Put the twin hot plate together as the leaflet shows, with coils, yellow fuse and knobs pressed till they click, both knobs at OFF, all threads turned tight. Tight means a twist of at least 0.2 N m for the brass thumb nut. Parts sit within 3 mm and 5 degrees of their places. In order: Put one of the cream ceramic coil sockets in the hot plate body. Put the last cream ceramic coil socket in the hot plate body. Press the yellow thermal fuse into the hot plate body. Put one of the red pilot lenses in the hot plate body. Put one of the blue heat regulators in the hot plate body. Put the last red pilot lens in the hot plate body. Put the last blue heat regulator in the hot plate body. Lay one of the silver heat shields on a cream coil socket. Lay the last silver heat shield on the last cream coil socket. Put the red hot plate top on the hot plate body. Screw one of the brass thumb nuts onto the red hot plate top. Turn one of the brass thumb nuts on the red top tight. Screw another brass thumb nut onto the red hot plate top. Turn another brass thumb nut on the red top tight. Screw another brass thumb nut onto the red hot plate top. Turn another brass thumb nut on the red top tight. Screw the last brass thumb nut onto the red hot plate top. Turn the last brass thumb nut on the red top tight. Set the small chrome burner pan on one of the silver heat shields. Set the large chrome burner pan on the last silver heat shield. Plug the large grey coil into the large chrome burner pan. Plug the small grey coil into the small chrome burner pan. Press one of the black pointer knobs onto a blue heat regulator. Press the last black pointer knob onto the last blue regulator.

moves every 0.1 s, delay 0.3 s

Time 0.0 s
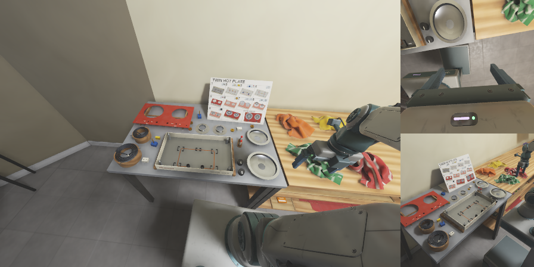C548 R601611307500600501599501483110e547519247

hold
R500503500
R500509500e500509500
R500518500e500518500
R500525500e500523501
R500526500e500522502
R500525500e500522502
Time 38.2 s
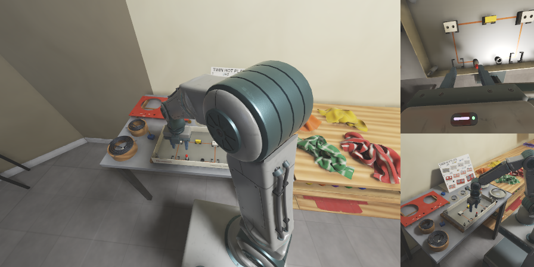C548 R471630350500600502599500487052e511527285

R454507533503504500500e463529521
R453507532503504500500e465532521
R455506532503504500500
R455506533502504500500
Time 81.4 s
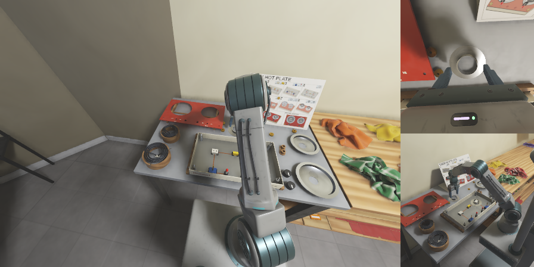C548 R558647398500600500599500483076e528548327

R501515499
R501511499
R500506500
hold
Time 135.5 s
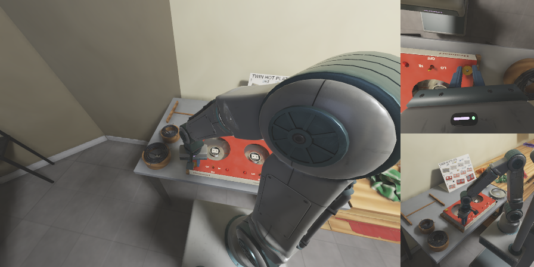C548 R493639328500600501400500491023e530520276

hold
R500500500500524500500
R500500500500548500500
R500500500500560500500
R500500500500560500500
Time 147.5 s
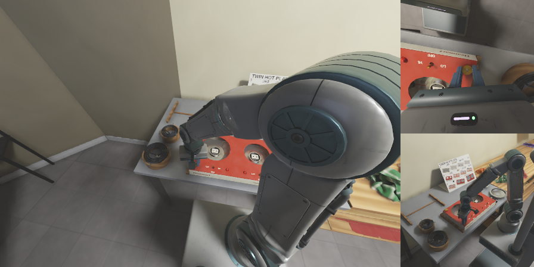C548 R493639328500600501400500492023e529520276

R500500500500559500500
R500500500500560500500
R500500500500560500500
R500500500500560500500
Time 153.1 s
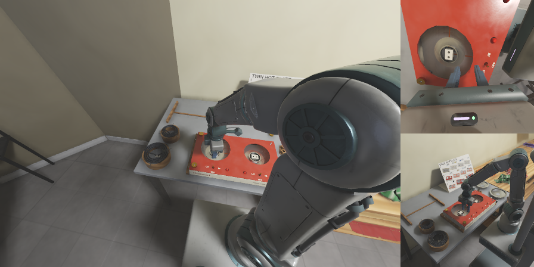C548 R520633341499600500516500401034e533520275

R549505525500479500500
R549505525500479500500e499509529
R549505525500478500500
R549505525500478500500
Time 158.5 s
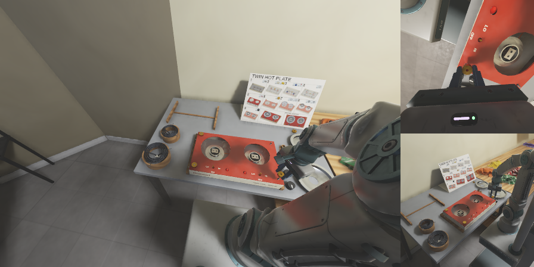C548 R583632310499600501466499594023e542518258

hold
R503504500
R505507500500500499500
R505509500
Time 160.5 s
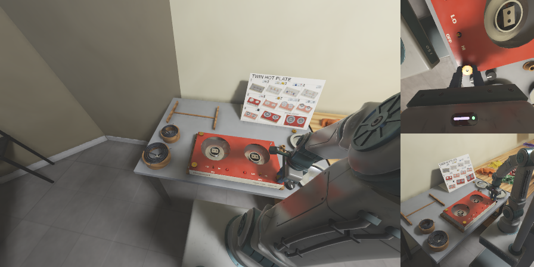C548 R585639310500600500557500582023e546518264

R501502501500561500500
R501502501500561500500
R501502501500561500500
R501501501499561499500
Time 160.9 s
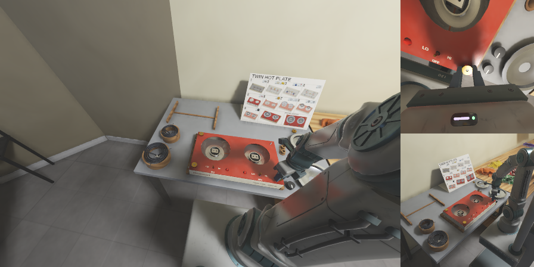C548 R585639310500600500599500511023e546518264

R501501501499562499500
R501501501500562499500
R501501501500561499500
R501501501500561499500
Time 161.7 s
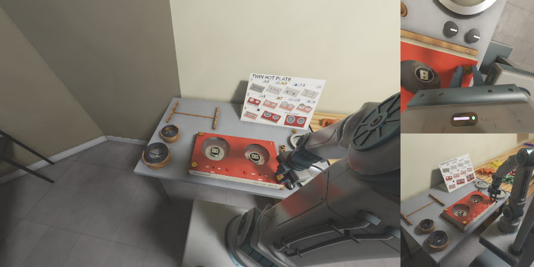C548 R585639310500600500497500400023e546518264

R501501500499562500500
R501501500499560500500
R501501500499551499500
R500501500499540500512
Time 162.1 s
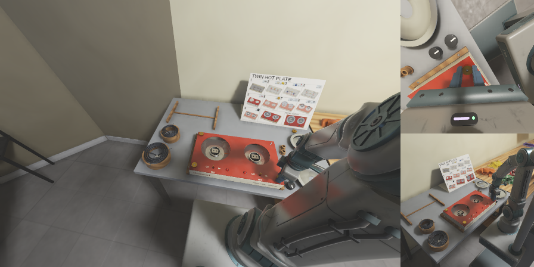C548 R585639310500600500422500437023e546518264

R500501500500523500500
R501501500500509500500
hold
R500500500499496500500
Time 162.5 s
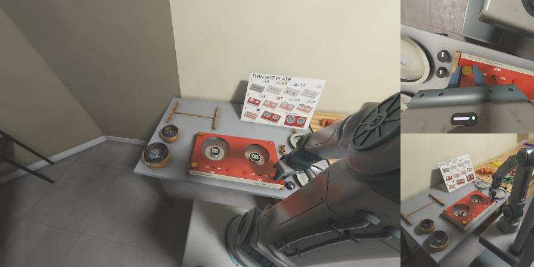C548 R585640310499600500401499489035e546518264

R500500500500476500500
R500500500500455500500
R500500500501443500500
R500500500501440500500
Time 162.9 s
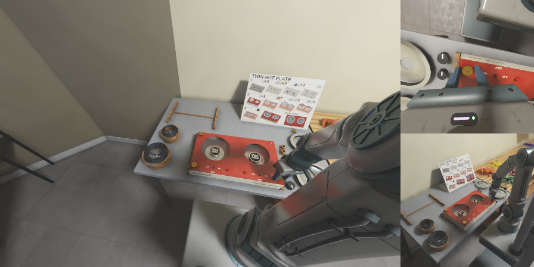C548 R585640310500600500403500477035e546518264

R500500500500439500500
R500500500500439500500
R500500500500439501500
R500500500500439501500
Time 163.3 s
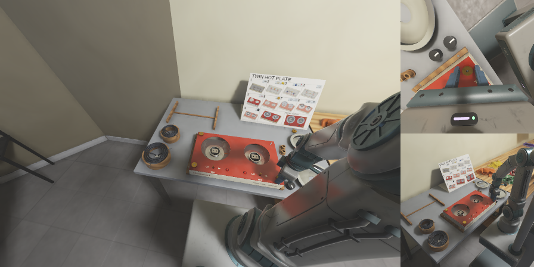C548 R585640310500600500451500413035e546518264

R500500500500440500500
R500500500500440500500
R500500500500439501500
R500500500500439501500
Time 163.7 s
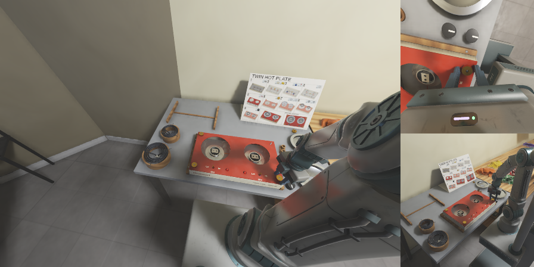C548 R585640310500600500534500406035e546518264

R500500500501440500500
R500499500501440500500
R500500500500439500500
R500500500500439500500
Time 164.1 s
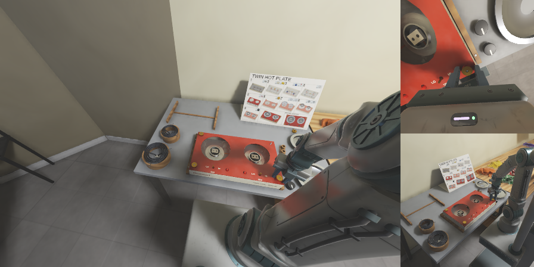C548 R585640310500600500593500464035e546518264

R500500500500439501500
R500500500500440501500
R501500500500440500500
R500500500501439500500
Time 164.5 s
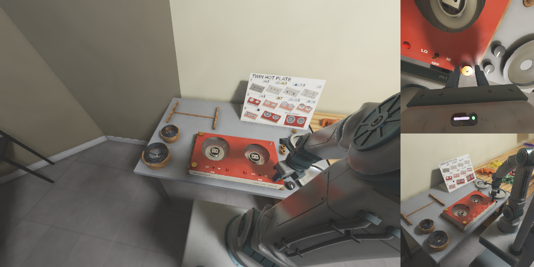C548 R585640310500600500588500547035e546518264

R500500500501439500500
R500500500500441500500
R500500500500450500500
R500500500500461501465
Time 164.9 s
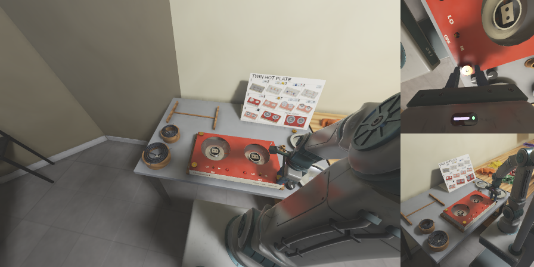C548 R585640310500600500522500597035e546518264

R500500500500477500500
R500500500500491500500
hold
hold
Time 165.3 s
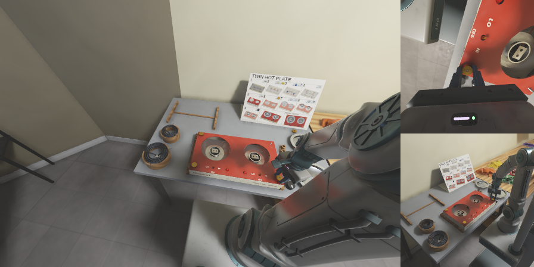C548 R585640310500600500467500594023e546518264

hold
R500500500500524500500
R500500500500548500500
R500500500500560500500
R500500500500560500500
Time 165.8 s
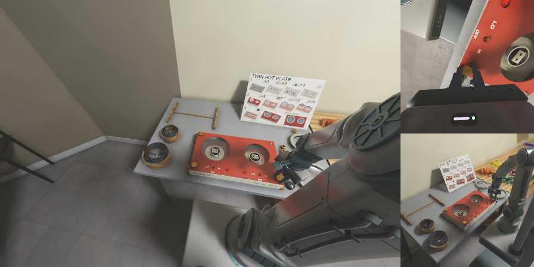C548 R585640310500600500467500595023e546518264

R500500500499560499500
R500500500499561499500
R500500500499561500500
R500500500500561500500
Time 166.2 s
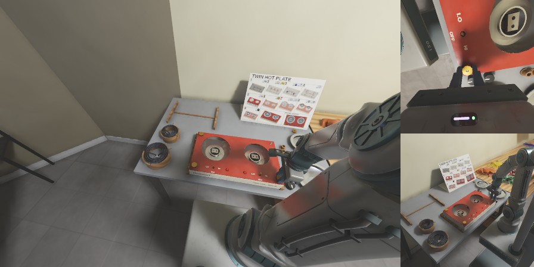C548 R585640310500600501548500588023e546518264

R500500500499560500500
R500500500499560500500
R500500500499561500500
R501500500500561500500
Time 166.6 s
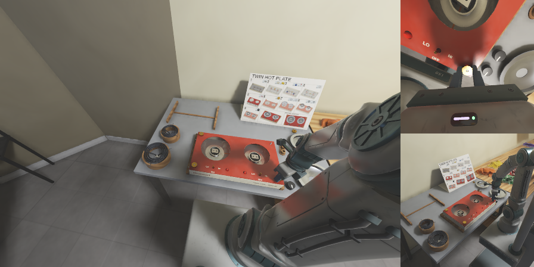C548 R585640310500600500598500521023e546518264

R501499500499561500500
R501499500499560499500
R501499500499560499500
R501499500500561499500
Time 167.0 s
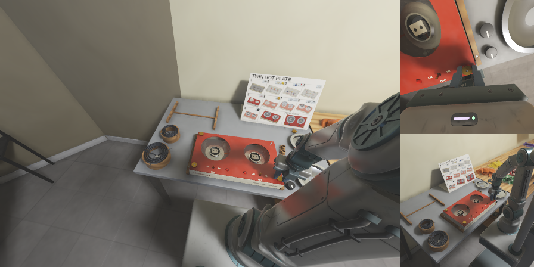C548 R585640310499600500580501440023e546518264

R501499500499561499500
R501499500499561499500
R501499500499560499500
R501499500499560499500
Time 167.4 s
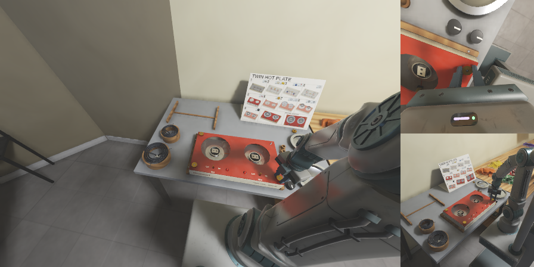C548 R585640310499600501507501400023e546518264

R501499500499561499500
R501499500499559500500
R501499500499551500500
R500499500499539500512
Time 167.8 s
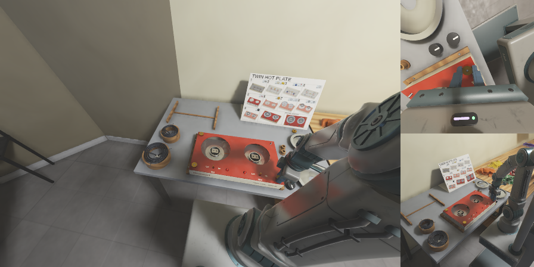C548 R585640310500600501430500429023e546518264

R500499500499523500500
hold
hold
R500500500500496500500
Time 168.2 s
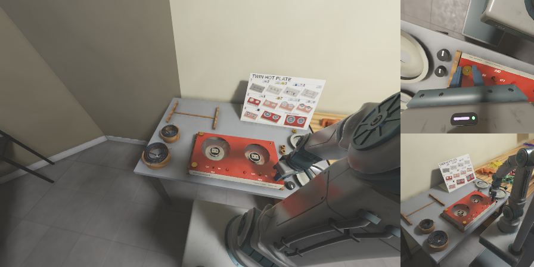C548 R585640310500600501401500487035e546518264

R500500500500476500500
R500500500500454500500
R500500500500442500500
R500500500500440501500
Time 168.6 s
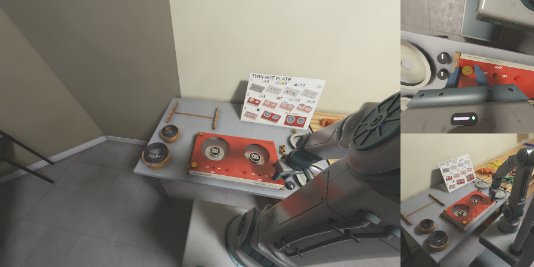C548 R585639310500600500401500485035e546518264

R500500499500439501500
R501500500501439501500
R500500500501439500500
R500500500501440500500
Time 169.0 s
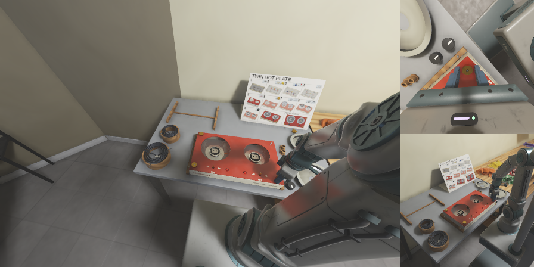C548 R585639310500600500442500419035e546518264

R500500500500440500500
R500500500500440500500
R500500500500439500500
R500499500500439501500
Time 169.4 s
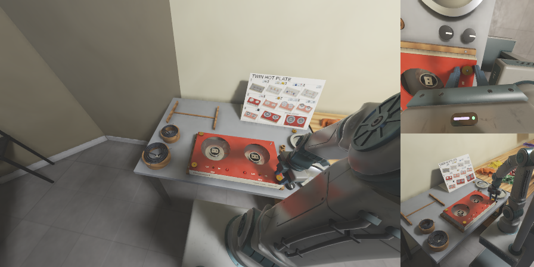C548 R585640310500600501523501403035e546518264

R500499500500439501500
R500500500500440500500
R500500500500440500500
R500500500500439500500
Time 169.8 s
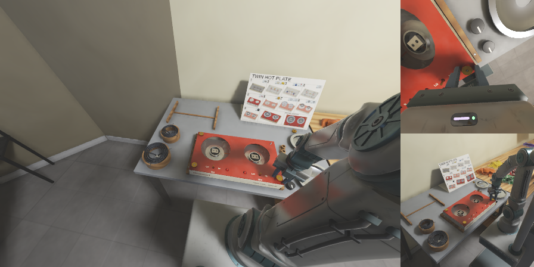C548 R585639310499600500589501454035e546518264

R501500500500439501500
R500500500501440501500
R500500500501440500500
R500500500501439500500
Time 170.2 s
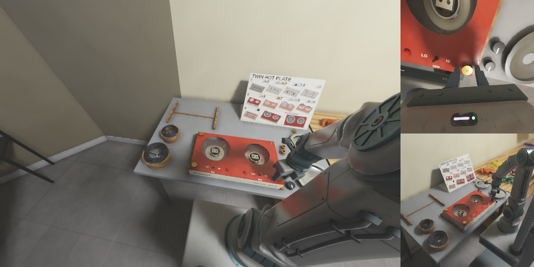C548 R585639310500600500593500537035e546518264

R500499500500439500500
R500499500500441500500
R500500500500450500500
R500500500500461500465
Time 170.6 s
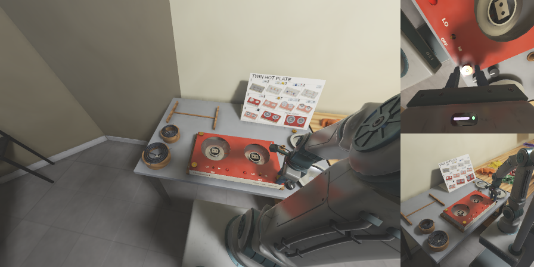C548 R585639310500600500533500595035e546518264

R501500500500477500500
hold
hold
hold
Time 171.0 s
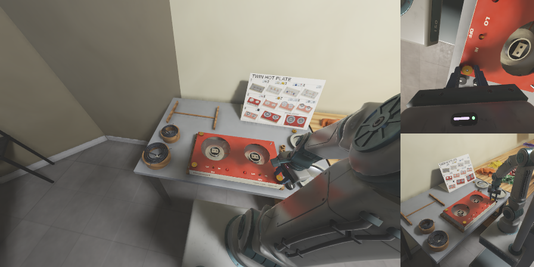C548 R585639310500600500469500595023e546518263

hold
R500500500500524500500
R500500500500548500500
R500500500500560500500
R500500500500560500500
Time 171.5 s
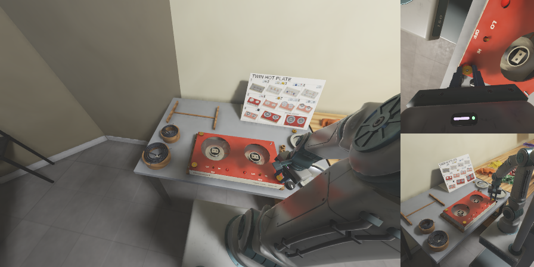C548 R585639310500600500467500595023e546518264

R500500500500560500500
R500500500499561499500
R500500500499561499500
R500500500499560500500
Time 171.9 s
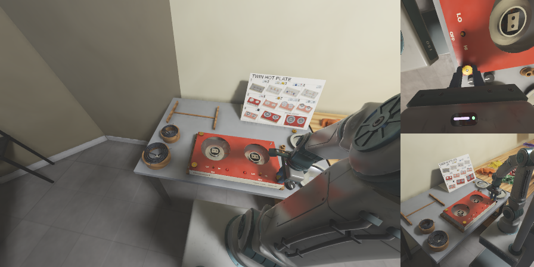C548 R585639310499600500548500588023e546518264

R500500500500560500500
R500499500500561500500
R500499500499561500500
R501499500499561500500
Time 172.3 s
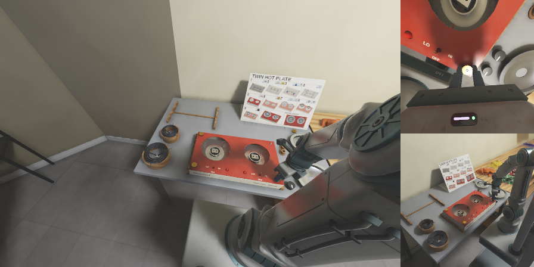C548 R585639310500600500598500522023e546518264

R501499500499561499500
R501499500500561499500
R501499500500560499500
R501499500499560499500
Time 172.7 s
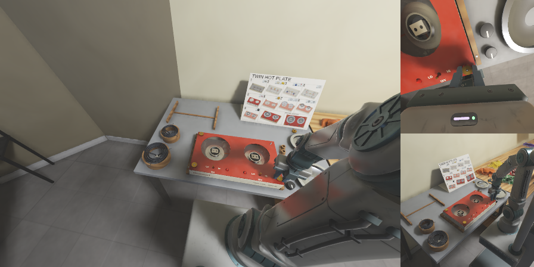C548 R585639310499600500580501440023e546518264

R501499500499560499500
R501499500499561499500
R501499500499561499500
R501499500499561499500
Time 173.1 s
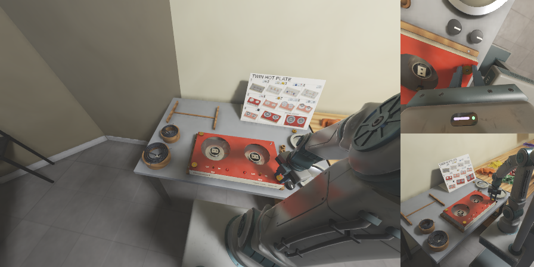C548 R585639310499600500508500400023e546518264

R501499500499560500500
R501499500499559500500
R501499500499551500500
R500499500499539500512
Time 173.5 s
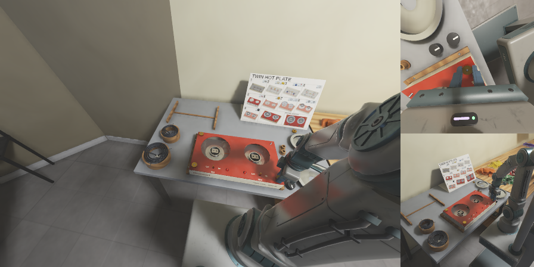C548 R585639310500600501429500429023e546518264

R500499500499522500500
R500499500499509500500
hold
R500500500500496500500
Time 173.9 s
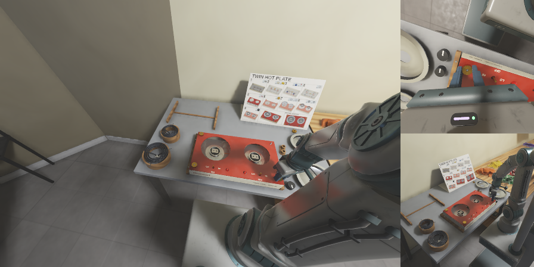C548 R585639310500600501401500486035e546518264

R500500499500476500500
R500500499500454500500
R500500500500442500500
R500500500501440501500
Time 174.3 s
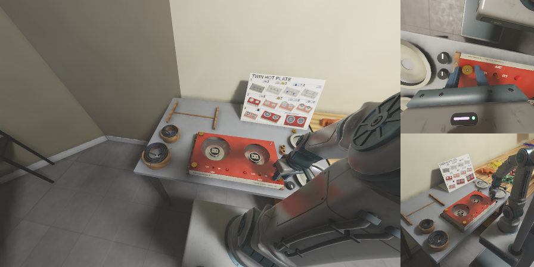C548 R585639310500600500401500485035e546518264

R500500500501439501500
R500500500500439500500
R500500500500439500500
R500500500500440501500
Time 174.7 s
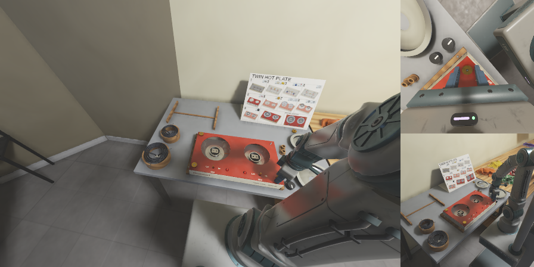C548 R585639310500600500442500419035e546518263

R501500500500440501500
R500500500500440500500
R500500500501439500500
R500500500501439501500
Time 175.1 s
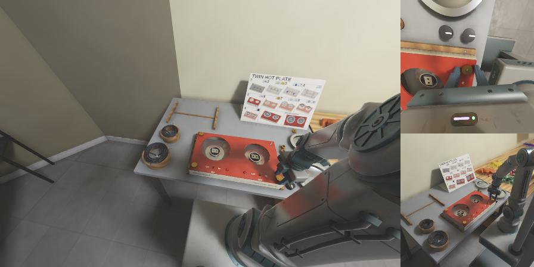C548 R585639310499600500523500403035e546518264

R500501500500439501500
R500501500500440500500
R500500500500440500500
R500499500501439500500
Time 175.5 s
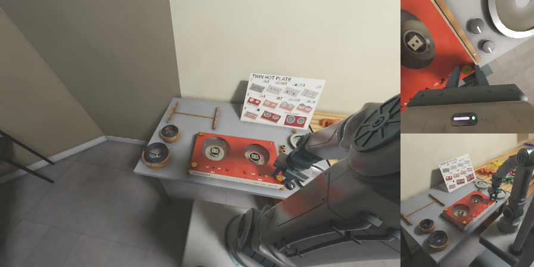C548 R585639310499600500589501454035e546518264

R500500500501439500500
R500500500500440500500
R500500500500440500500
R500500500500439501500
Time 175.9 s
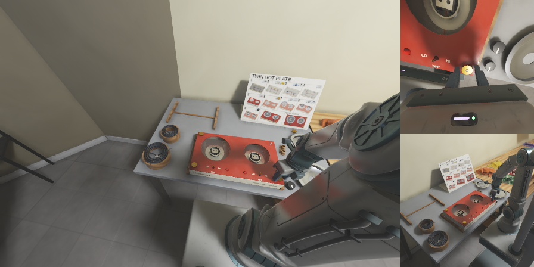C548 R585639310500600500593500537035e546518263

R500500500500439501500
R501500500500441500500
R500500500501450500500
R500500500501461500465
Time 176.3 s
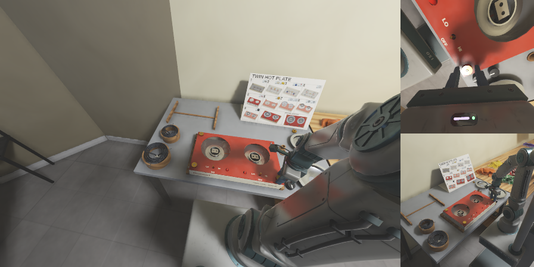C548 R585639310499600500533500595035e546518264

R500500500500477500500
hold
hold
hold
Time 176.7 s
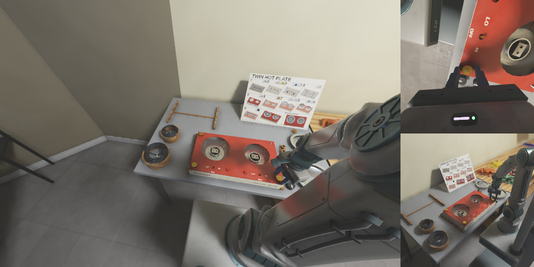C548 R585639310500600500469500595024e546518264

hold
R500500500500523500500
R500500500500547500500
R500500500499559500500
R500500500499559500500
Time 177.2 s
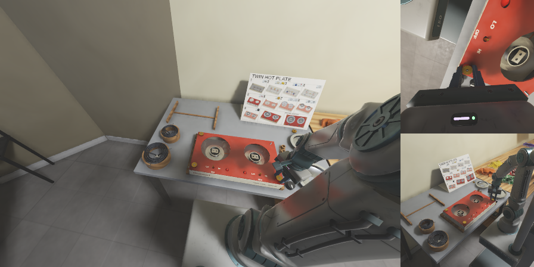C548 R585639310500600500467500595024e546518264

R500500500499559499500
R500500500499560499500
R500500500499560500500
R500500500500560500500
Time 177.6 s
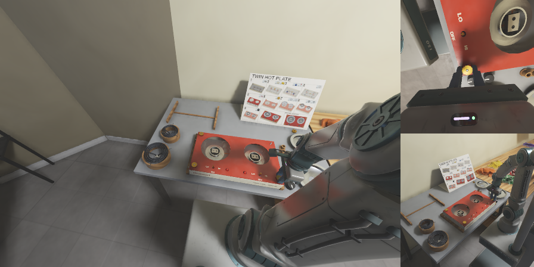C548 R585640310499600500546500589023e546518264

R500500500500559500500
R500500500499560500500
R500500500499560500500
R501500500499560500500
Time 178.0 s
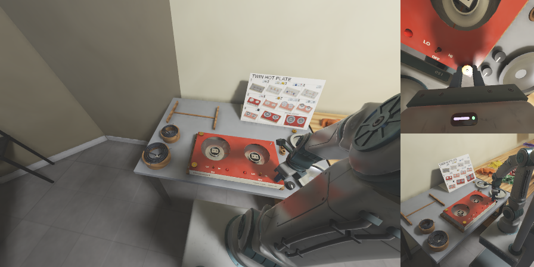C548 R585640310500600500597500524023e546518264

R501500500500559499500
R501500500500559499500
R501500500499560499500
R501500500499560499500
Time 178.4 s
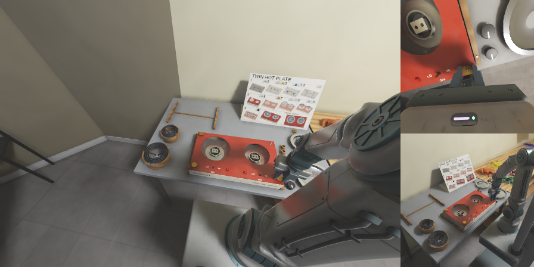C548 R585640310499600500583501444023e546518264

R501500500499560499500
R501500500499559499500
R501500500499559499500
R501500500499557499500
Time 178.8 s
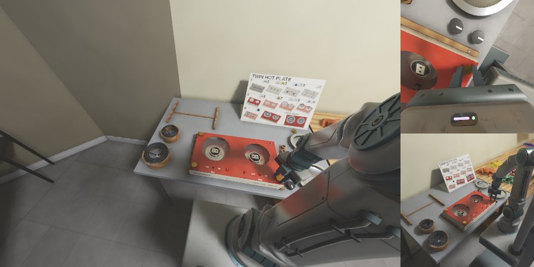C548 R585640310499600500513500401023e546518264

R501500500499546500500
R501500500499533500500
R501500500499526500500
R501500500499524500500
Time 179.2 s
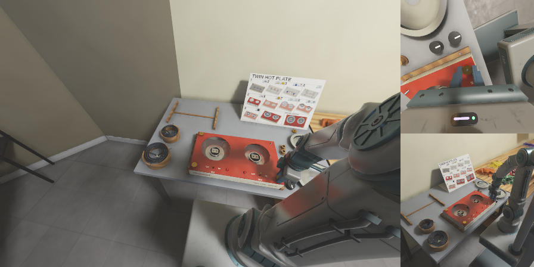C548 R585640310500600500437500422023e546518264

R501500500499524500500
R501500500499524500500
R501500500499524500500
R501500500499524500500
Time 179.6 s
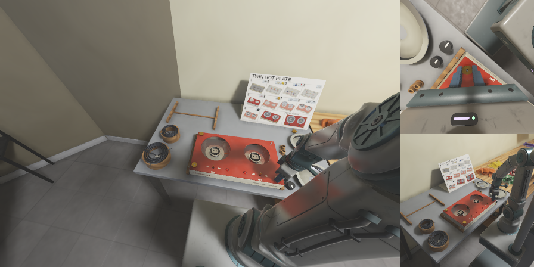C548 R585640310499600500413500451023e546518264

R501500500500524500500
R500500500500525500500
R500500500500525499500
R500500500499524499500
